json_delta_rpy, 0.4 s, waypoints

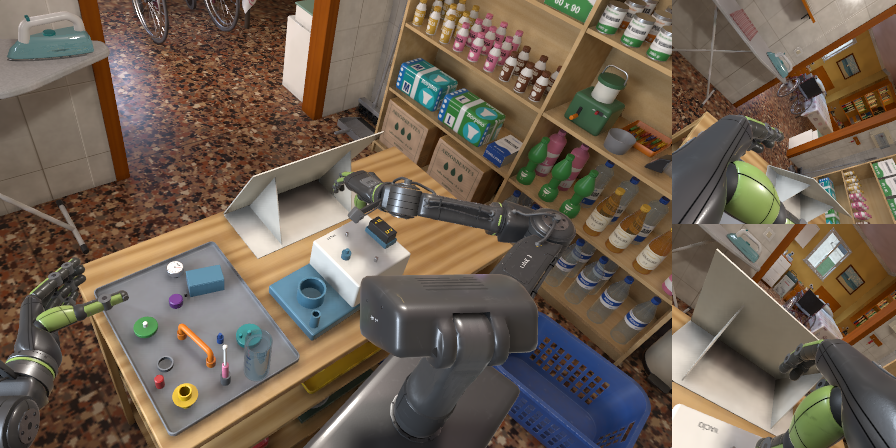R 458 -444 233, 29 -16 -94, 91 -25 33, 73, tips 15 3 125, 24 91 125, 6 91 125, -10 40 66, -21 39 60. L 483 161 432, 7 -100 0, -97 -7 25, 96, tips 15 12 123, 21 -106 124, 4 -106 125, -13 -107 122, -28 -104 102. Base. Camera -7 330 1060, 38 -60 -71, -75 -65 15

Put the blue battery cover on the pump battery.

{"right": {"position": {"x": 64.4, "y": 130.3, "z": -35.8}, "rotation": {"roll": 6.6, "pitch": -2.6, "yaw": -3.8}, "thumb": {"thumb_x": 0.1, "thumb_y": -0.1, "thumb_z": 0.0}, "index": {"index_x": 0.0, "index_y": 0.1, "index_z": 0.0}, "middle": {"middle_x": 0.0, "middle_y": 0.2, "middle_z": 0.0}, "ring": {"ring_x": -0.1, "ring_y": 0.1, "ring_z": 0.4}, "little": {"little_x": 0.3, "little_y": 0.0, "little_z": 0.0}}, "left": {"position": {"x": 0.0, "y": 0.4, "z": 0.0}, "rotation": {"roll": -0.1, "pitch": 0.0, "yaw": 0.0}}}
